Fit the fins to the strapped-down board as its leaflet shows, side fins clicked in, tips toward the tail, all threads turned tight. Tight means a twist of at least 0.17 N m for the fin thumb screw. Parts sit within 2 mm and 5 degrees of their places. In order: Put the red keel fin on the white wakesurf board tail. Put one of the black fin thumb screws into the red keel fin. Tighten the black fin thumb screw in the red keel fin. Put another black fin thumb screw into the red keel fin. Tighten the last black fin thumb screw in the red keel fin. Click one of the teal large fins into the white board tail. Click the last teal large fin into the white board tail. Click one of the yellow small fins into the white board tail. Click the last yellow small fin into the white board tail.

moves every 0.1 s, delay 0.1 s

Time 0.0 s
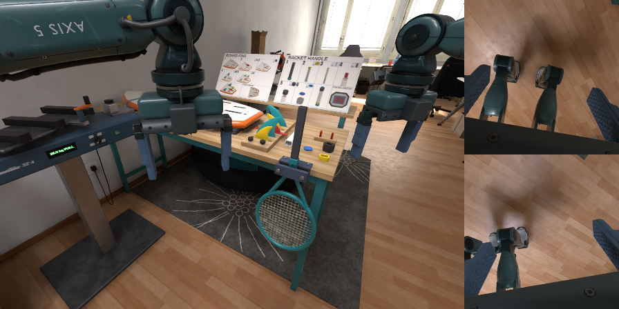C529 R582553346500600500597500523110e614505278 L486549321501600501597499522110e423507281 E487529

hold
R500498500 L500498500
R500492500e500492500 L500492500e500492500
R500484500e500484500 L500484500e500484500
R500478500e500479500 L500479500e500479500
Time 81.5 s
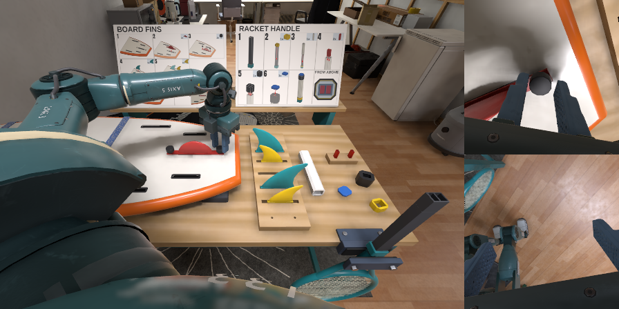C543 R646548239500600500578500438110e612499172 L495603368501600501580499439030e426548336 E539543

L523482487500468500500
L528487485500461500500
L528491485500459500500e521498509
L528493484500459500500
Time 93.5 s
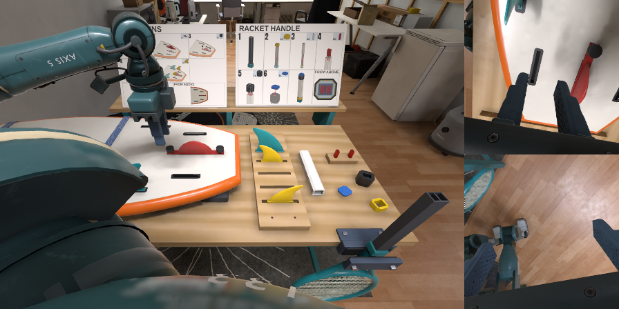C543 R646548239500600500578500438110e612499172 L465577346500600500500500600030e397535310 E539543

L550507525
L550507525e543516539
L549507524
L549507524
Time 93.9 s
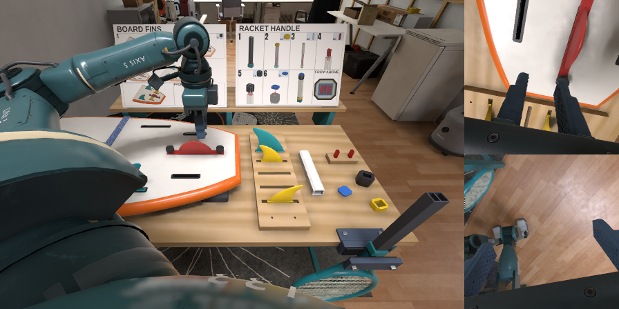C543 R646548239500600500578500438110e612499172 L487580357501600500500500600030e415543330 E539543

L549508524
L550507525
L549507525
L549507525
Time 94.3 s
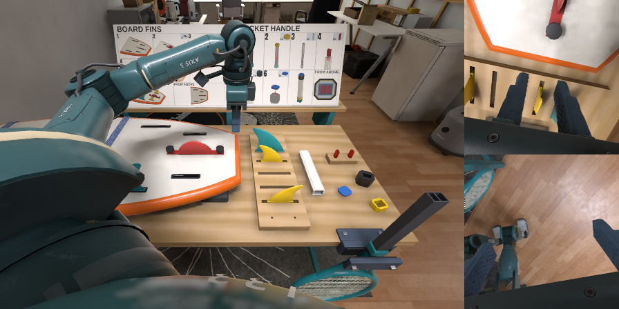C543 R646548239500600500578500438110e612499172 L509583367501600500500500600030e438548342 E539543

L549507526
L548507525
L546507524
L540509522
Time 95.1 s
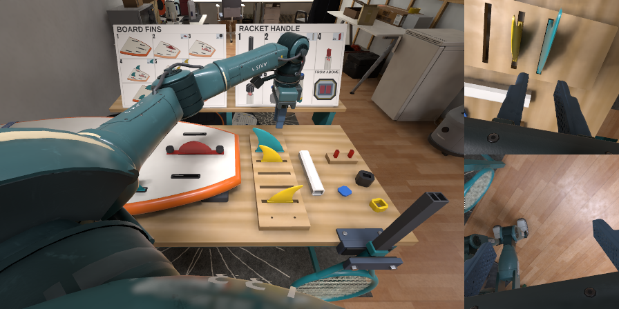C543 R646548239500600500578500438110e612499172 L540592383501600500500500600030e476549344 E539543

hold
hold
L500507501
L500516502501499500500
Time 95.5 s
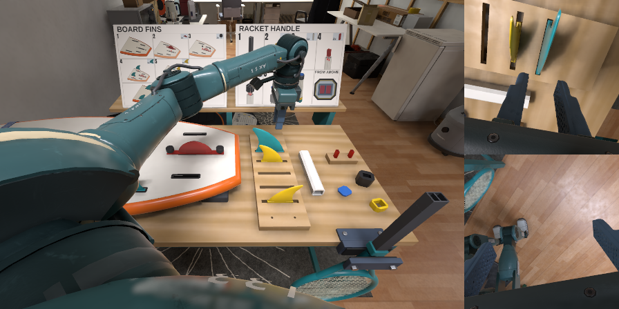C543 R646548239500600500578500438110e612499172 L540593383501600500500500600030e475550344 E539543

L499527501
L499533500
L500534500
L500532500
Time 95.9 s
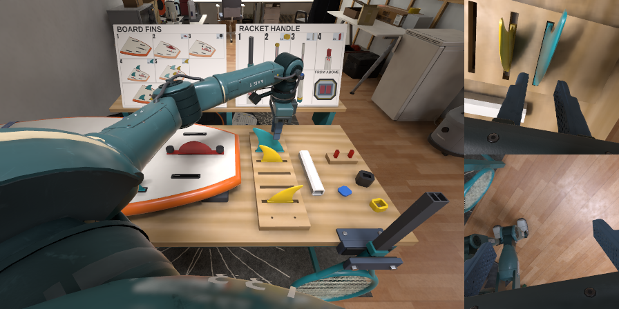C543 R646548239500600500578500438110e612499172 L539605383501600501499499600030e475554344 E539543

L500525500
L500516500
L500508500
hold
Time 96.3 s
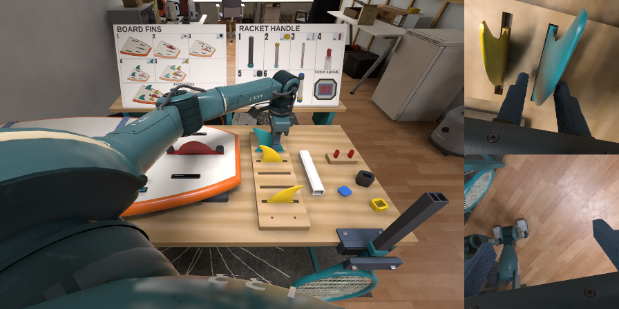C543 R646548239500600500578500438110e612499172 L539614383501600501499499600030e476558342 E539543

hold
hold
L500499500500500500470
hold
L500500500
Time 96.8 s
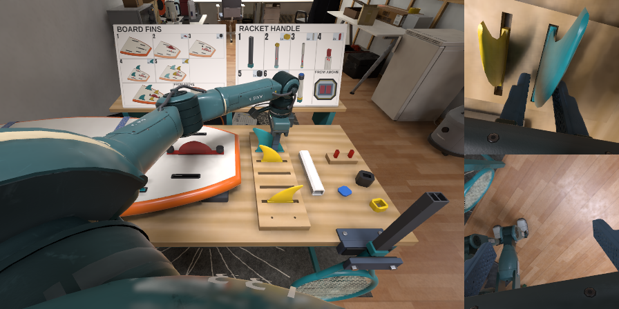C543 R646548239500600500578500438110e612499172 L539615383501600501499499600018e476559342 E539543

hold
hold
hold
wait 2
L500490500
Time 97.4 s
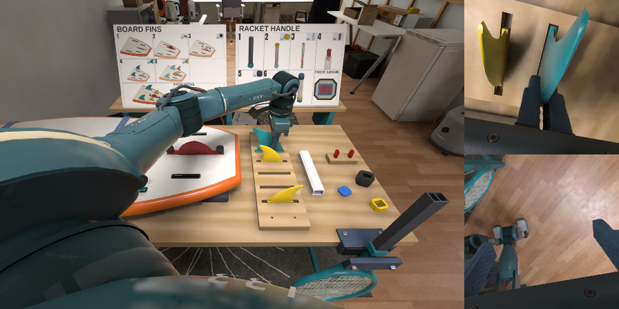C543 R646548239500600500578500438110e612499172 L539615383501600501499499600005e476559342 E539543

L499478500
L495464501500496500500
L489457502500490500500
L476460505500479500500
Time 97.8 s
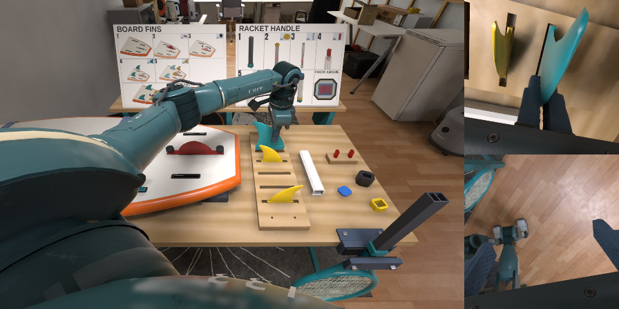C543 R646548239500600500578500438110e612499172 L538606383501600501496499600005e474555343 E539543

L462469508499469500500
L453482509499462500500
L450493510500459500500
L450498509500458500500
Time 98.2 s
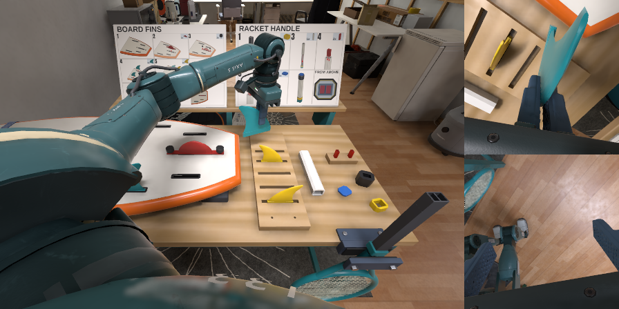C543 R646548239500600500578500438110e612499172 L523592387501600501455500589005e461550345 E539543

L450499509499458500500
L449499510500458500500
L449499510500458501500
L450499510500458500500
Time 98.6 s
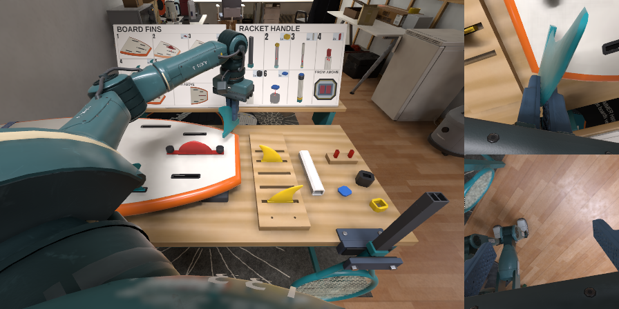C543 R646548239500600500578500438110e612499172 L501591391501600501410501544005e443551343 E539543

L451499509500458500500
L450499509500458500500
L450499510500458500500
L450499510499459500500
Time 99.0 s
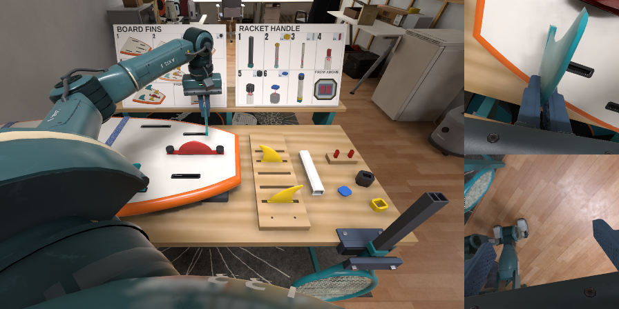C543 R646548239500600500578500438110e612499172 L479591395501600501402501481005e430549338 E539543

L450499510499458501500
L450498510500458501500
L450499509501459501500
L449499509500458500500
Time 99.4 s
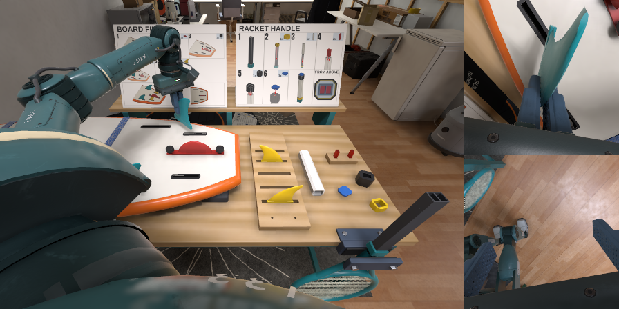C543 R646548239500600500578500438110e612499172 L457591400501600501433501426005e421547334 E539543

L451499509500459500500
L458504508500465501500
L467509506500472501500
L482514504500484500500
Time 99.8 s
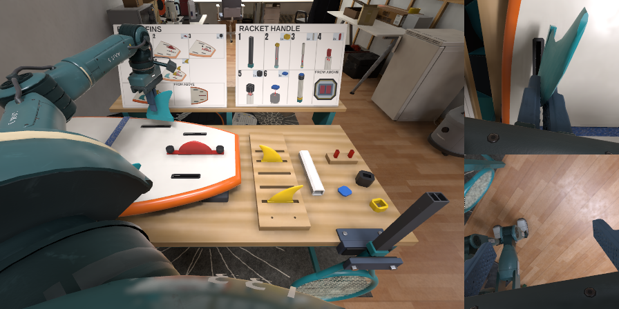C543 R646548239500600500578500438110e612499172 L434592404501600500492500400005e416546331 E539543

L494516501
L499511500
hold
L500500500
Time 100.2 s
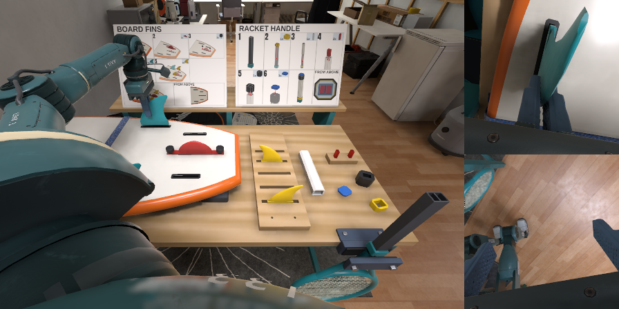C543 R646548239500600500578500438110e612499172 L431597404501600500501500400005e416547331 E539543

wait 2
L501502500
L501504500
L501504500
L500504500
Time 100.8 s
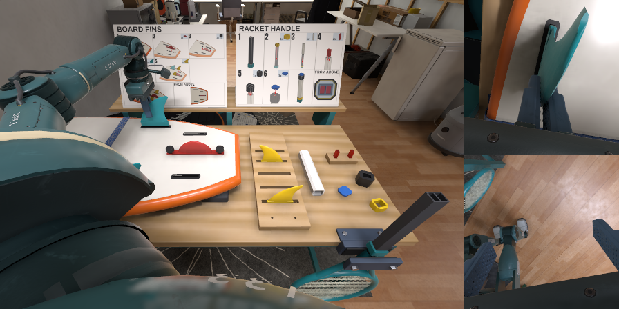C543 R646548239500600500578500438110e612499172 L431598404501600500500500400005e416547331 E539543

L500504500
L500504500
L500504500
L500505500
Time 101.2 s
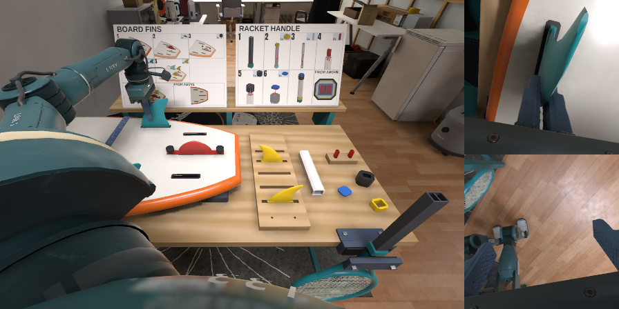C543 R646548239500600500578500438110e612499172 L431600404501600500500500400005e416547331 E539543

L500504500
hold
hold
hold
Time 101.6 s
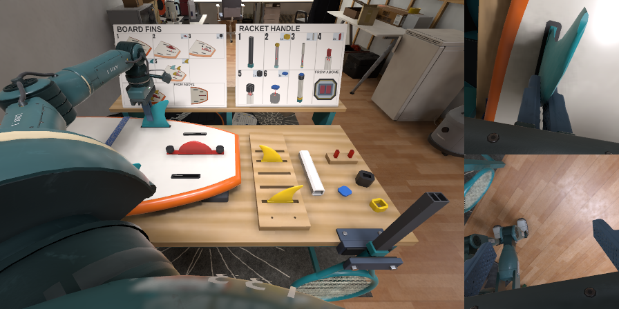C543 R646548239500600500578500438110e612499172 L431601404501600500500500400005e416548331 E539543

L500502500
L500505500
L500507500
L500507500
L500509500
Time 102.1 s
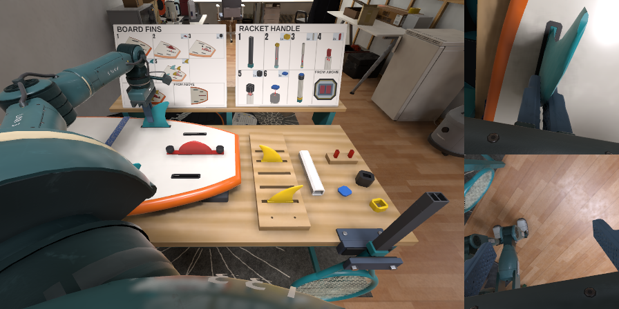C543 R646548239500600500578500438110e612499172 L431603405501600501500501400005e416548331 E539543

L500512500
L500515500
L500517500
hold
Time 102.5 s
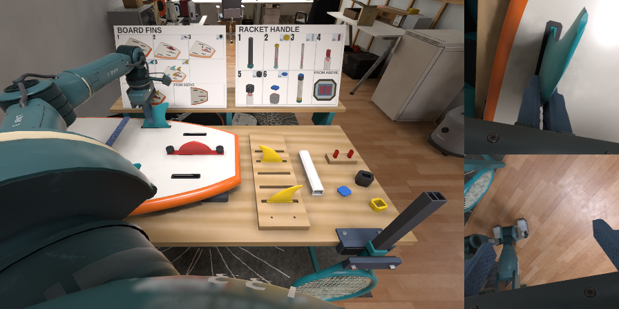C543 R646548239500600500578500438110e612499173 L431603405501600501501501400005e416548331 E539543

L501517500499500501500
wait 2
L501513500
L501508500
L501502500
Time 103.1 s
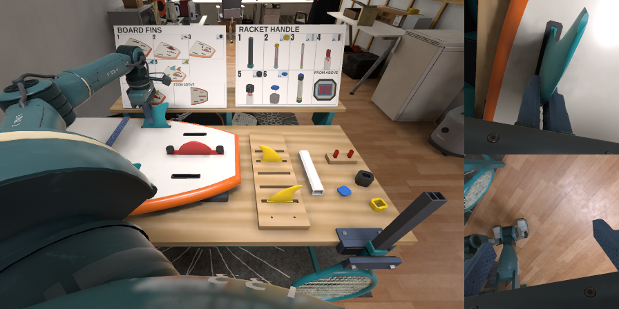C543 R646548239500600500578500438110e612499173 L431603405501600501501501400005e416548331 E539543

L501497500
L501496500
hold
hold
L501496500500500500525
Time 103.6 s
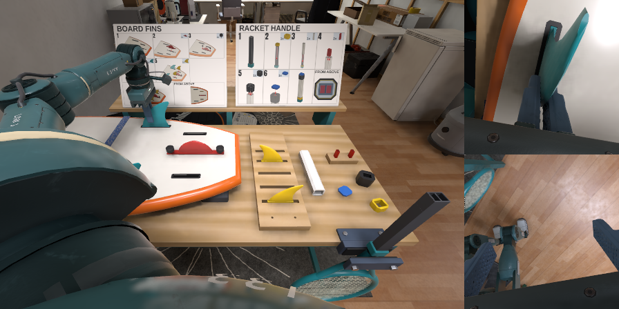C543 R646548239500600500578500438110e612499172 L431603404501600501501501400005e416548330 E539543

hold
L500497500
hold
hold
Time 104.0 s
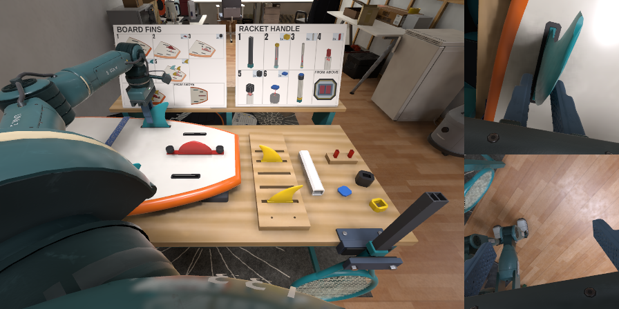C543 R646548239500600500578500438110e612499172 L431602404501600501500501400027e416548330 E539543

hold
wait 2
L500490500
L501478500
L504464499500503500500
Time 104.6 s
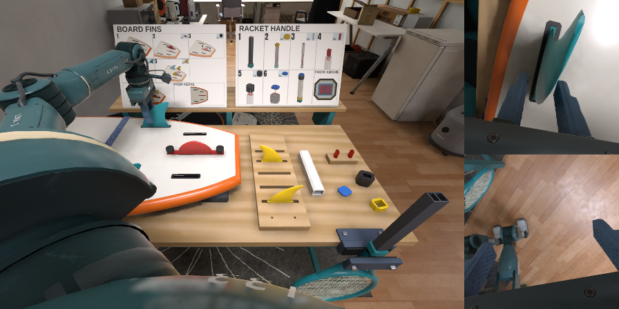C543 R646548239500600500578500438110e612499172 L431600404501600501500501400030e416547330 E539543

L509455497500508500500
L518454495500515501500
L528457492500523501500
L538469488500532500500
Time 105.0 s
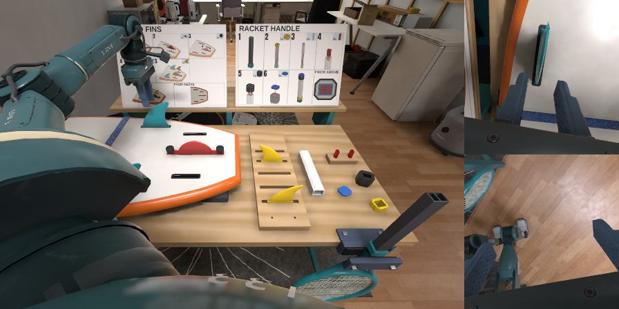C543 R646548239500600500578500438110e612499172 L437580403500600501483501401030e418544332 E539543

L545481486499538500500
L548493485499541500500
L549502485500542499500e508501505
L550509484500542499500e510503506
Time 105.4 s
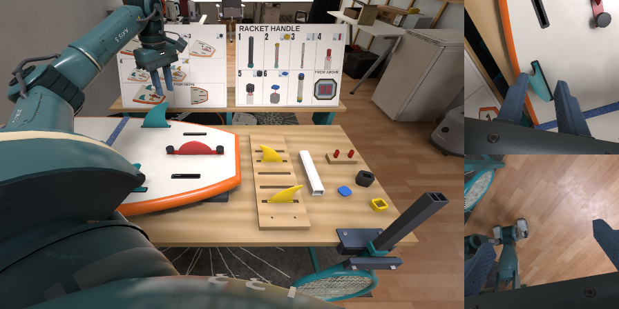C543 R646548239500600500578500438110e612499172 L454572397500600501438501422030e421544334 E539543

L550512484500542500500e513505507
L550514484499542500500
L550515484499543500500
L549515484500542499500
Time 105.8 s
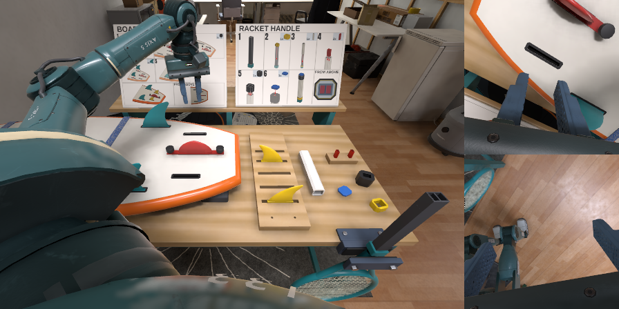C543 R646548239500600500578500438110e612499172 L476577390501600501403501475030e427546337 E539543

L549514484500542499500
L549514485500542500500
L550515485500543500500
L549515484500542500500
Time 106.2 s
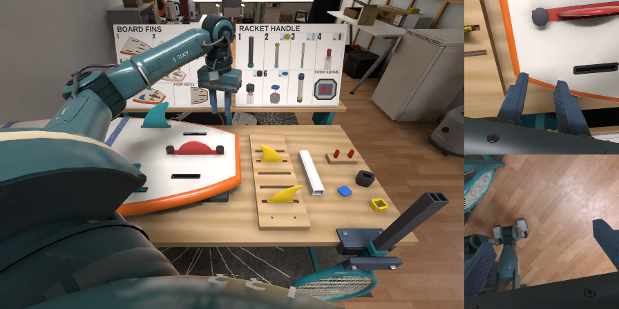C543 R646548239500600500578500438110e612499172 L498584383501600501408500539030e438549342 E539543

L549514484500542499500
L549514485500542499500
L549514484500542500500
L546515485500539500500
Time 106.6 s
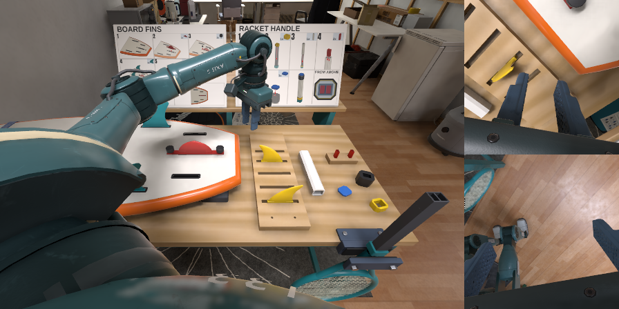C543 R646548239500600500578500438110e612499172 L520590376501600501450500587030e453552344 E539543

L540515487500535500500
L525517492500523499500
L511517497500509499500
L502511500500502500500
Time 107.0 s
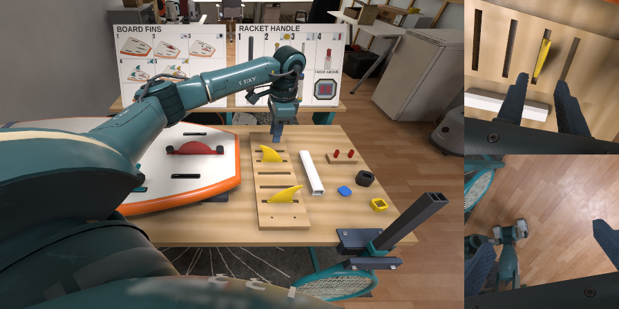C543 R646548239500600500578500438110e612499172 L537598371501600500499500600030e467555344 E539543

hold
hold
L500506500
L500514500
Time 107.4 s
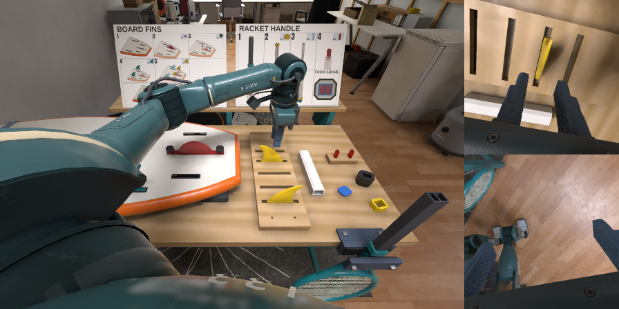C543 R646548239500600500578500438110e612499172 L537600371501600500500500600030e467556344 E539543

L500521500
L500525500
L500527499
L500525499
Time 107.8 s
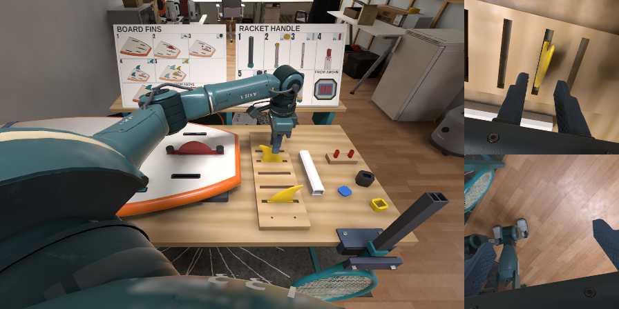C543 R646548239500600500578500438110e612499172 L537608371501600500500500600030e467559343 E539543

L500519500
L500513500
L500506500
L500502500
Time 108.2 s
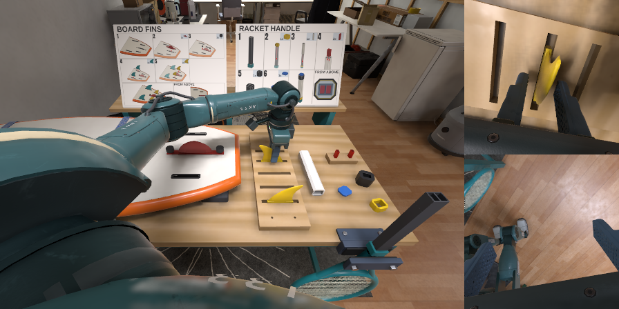C543 R646548239500600500578500438110e612499172 L537617371501600500500500600030e467562342 E539543

hold
hold
L500500500500500499470
hold
L500500500500500500500
